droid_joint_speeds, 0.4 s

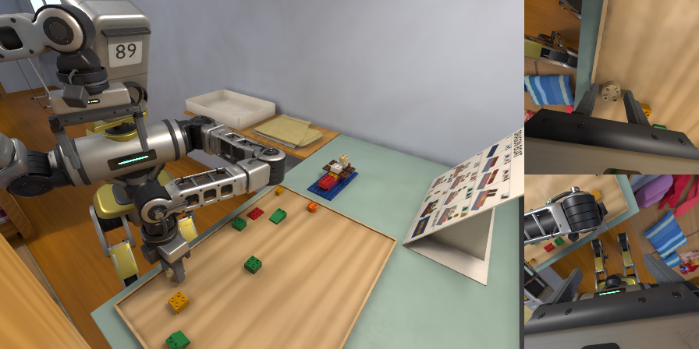R joints 158 20 -106 95 -27 97 -110, 271 -45 319, 0 0 -100, 0 -100 0, 110. L joints 91 15 -85 105 92 -95 17, 363 -8 32, 0 0 -100, 96 29 0, 46. Torso joints 217. Base. Camera 793 -50 563, -69 47 -56, 56 83 1

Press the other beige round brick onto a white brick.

[0.00, 0.00, 0.00, 0.00, 0.00, 0.00, 0.00, 0.00, -0.01, 0.00, -0.01, 0.00, -0.02, 0.01, 0.00, 0.58, 0.000, 0.000, 0.000, 0.000]
